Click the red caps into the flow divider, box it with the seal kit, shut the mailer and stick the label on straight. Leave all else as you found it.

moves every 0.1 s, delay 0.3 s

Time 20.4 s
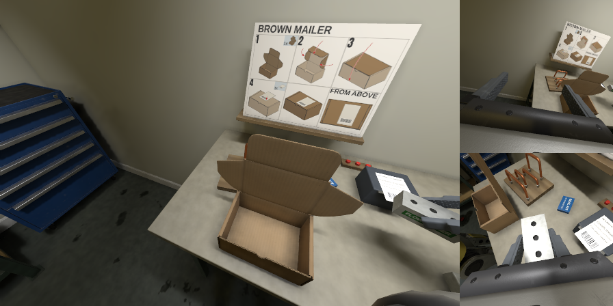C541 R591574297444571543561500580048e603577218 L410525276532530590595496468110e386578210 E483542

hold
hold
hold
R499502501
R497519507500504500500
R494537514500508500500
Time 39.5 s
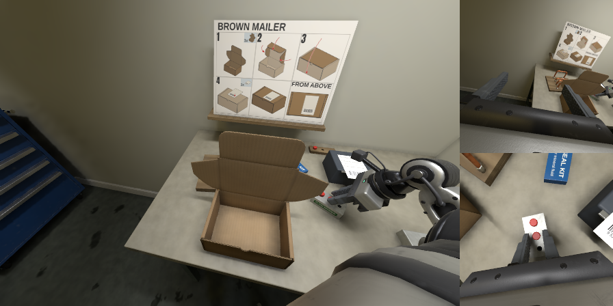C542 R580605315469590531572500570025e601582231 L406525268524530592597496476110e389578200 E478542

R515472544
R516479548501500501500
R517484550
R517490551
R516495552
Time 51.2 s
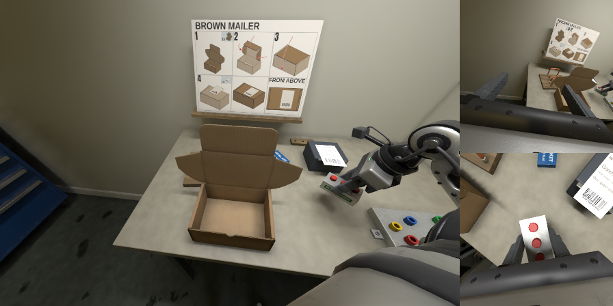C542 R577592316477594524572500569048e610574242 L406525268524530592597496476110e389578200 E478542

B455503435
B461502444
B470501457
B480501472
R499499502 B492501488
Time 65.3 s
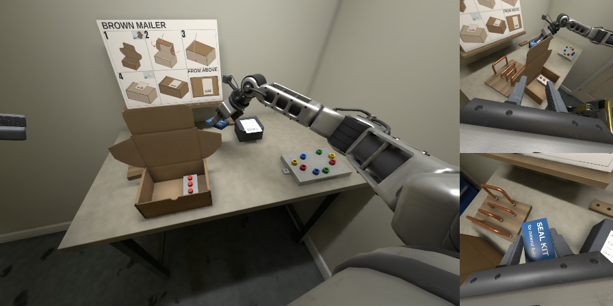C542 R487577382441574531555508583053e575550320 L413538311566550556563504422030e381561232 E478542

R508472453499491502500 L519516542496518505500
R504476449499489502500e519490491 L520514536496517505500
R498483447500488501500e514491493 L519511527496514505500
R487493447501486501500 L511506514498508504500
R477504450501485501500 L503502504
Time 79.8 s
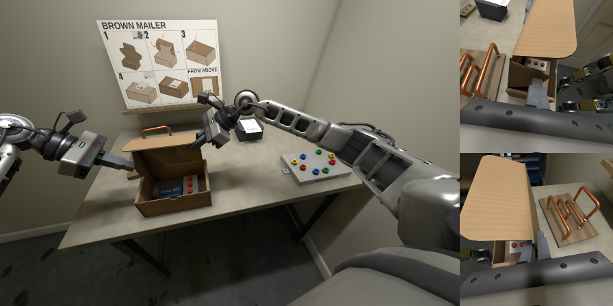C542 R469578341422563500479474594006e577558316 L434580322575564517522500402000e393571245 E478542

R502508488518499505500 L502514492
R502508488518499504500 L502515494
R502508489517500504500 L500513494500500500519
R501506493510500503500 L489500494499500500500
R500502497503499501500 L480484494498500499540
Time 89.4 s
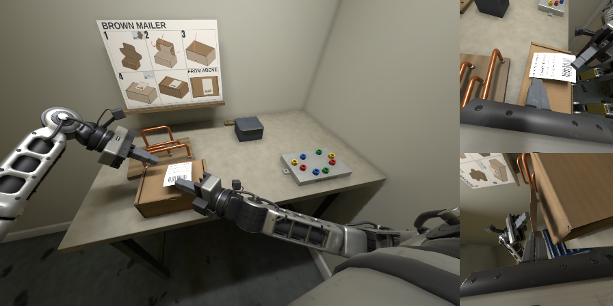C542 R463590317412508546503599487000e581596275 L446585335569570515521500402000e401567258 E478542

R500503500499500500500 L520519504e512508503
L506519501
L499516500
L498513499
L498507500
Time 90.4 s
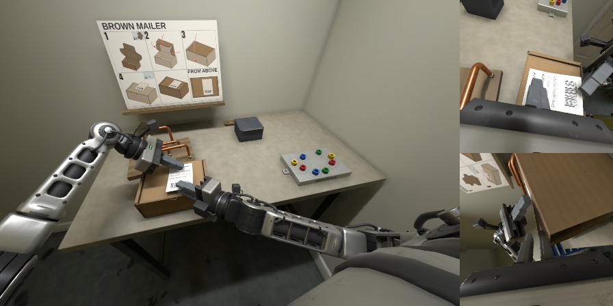C542 R462592317412511546503599484013e580596275 L459595338570570516521501402000e408573261 E478542

R523495490
R523495492500500500507 L500505498
R524491499 L501498495
R526487507500500500510 L503491491
R527485511 L505491482
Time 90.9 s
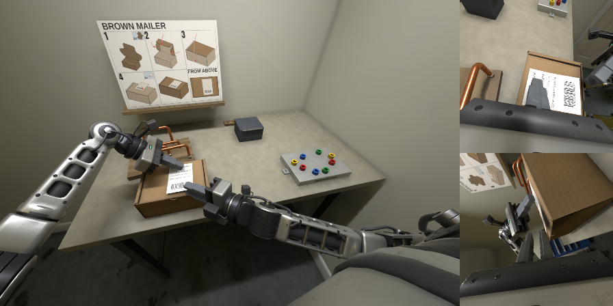C542 R472589313412511546503599484017e590592271 L459595338570570516521501402000e408573260 E478542

R528484512500500500508 L506497475
R528484512 L503504481
R528484512500500500507 L501508493
R528484513 L500510499
R528484513500500500507 L499510499
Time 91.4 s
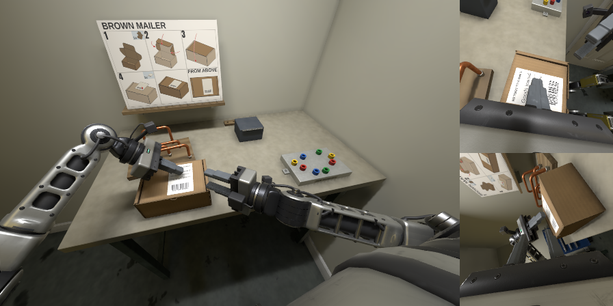C542 R487581318412511546504599483035e605578273 L462593329569571515522500402000e404576255 E478542

R528484512 L499506499
R525486511 L499505498
R515491508 L501498496
L503491491
L505490482
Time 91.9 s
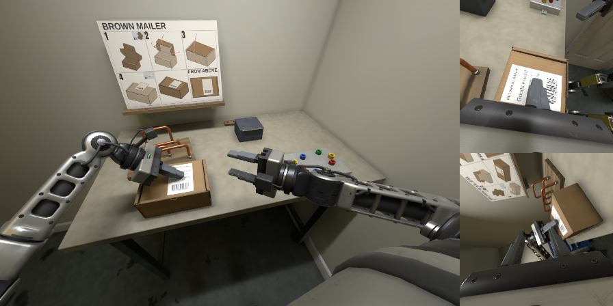C542 R501573324412511545504598483049e616560271 L461596329570570516521501402000e404577253 E478542

L506497475
L503505481
L501508493
L500510499
L500509499
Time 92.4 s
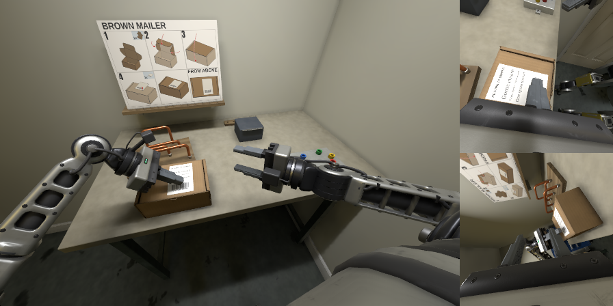C542 R503572325412511546504599483049e617559270 L464594320569571515522500402000e401579248 E478542

L499506499
L499505499
L497497499
L494487499499500501516
L485475497e493492502
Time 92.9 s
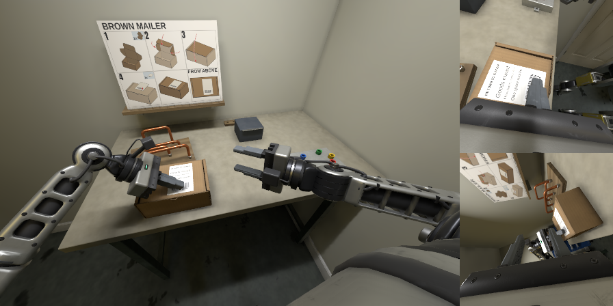C542 R503572325412511546504599484049e617559270 L463596319570570516521501402000e401580247 E478542

L473470494500500500527
L465469492
L462468492500501500517
L461468492
L464470492
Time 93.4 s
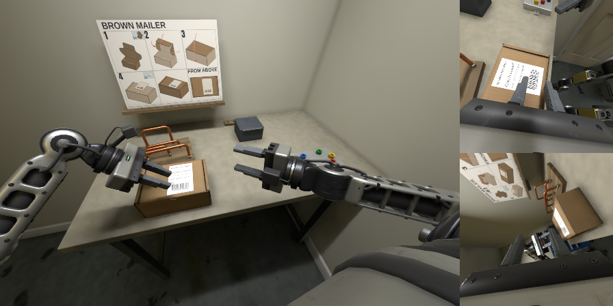C542 R503572325412511546504599484049e617559270 L453584317569570515522500402033e395574245 E478542

L478481495
L492494498
hold
hold
hold
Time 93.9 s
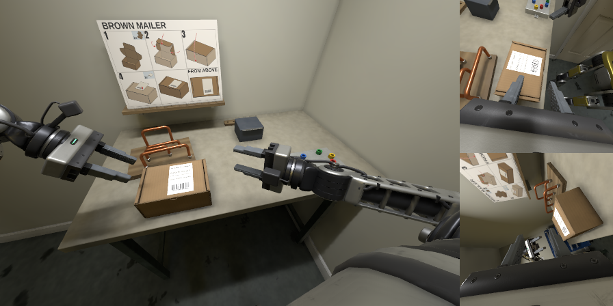C542 R503572325412511546504599483049e617559270 L439572314569570515521500402050e389567243 E478542

hold
hold
hold
hold
hold
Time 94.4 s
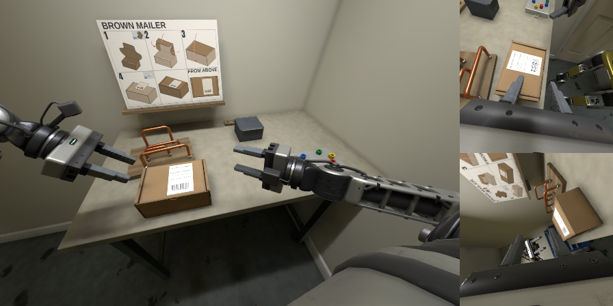C542 R503572325412511546504599483049e617559270 L439572314569571515521500402050e389567243 E478542

hold
hold
hold
hold
hold
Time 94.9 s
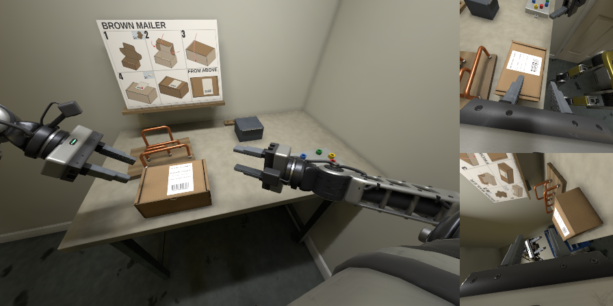C542 R503572325412511546504599483049e617559270 L439572314569571515521500402050e389567243 E478542

done
